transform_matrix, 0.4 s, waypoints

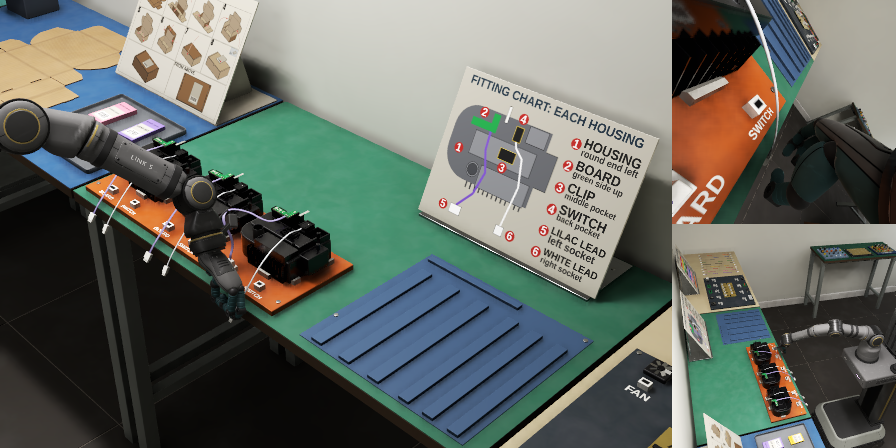R 507 -289 -9, -15 3 -99, -10 -99 -1, 11, tips 14 22 90, 14 56 92, 5 36 63. Base. Camera -292 -1432 1079, 57 61 -55, 73 -69 -1
matrix: 0.983 -0.100 -0.151 0.507 -0.097 -0.995 0.028 -0.289 -0.153 -0.013 -0.988 -0.009; gripper: 0.011; thumb: 0.014 0.022 0.090; index: 0.014 0.056 0.092; middle: 0.005 0.036 0.063
base: 0.000 0.000 0.000

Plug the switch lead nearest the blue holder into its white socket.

matrix: 0.984 -0.091 -0.156 0.517 -0.089 -0.996 0.020 -0.289 -0.157 -0.006 -0.988 -0.023
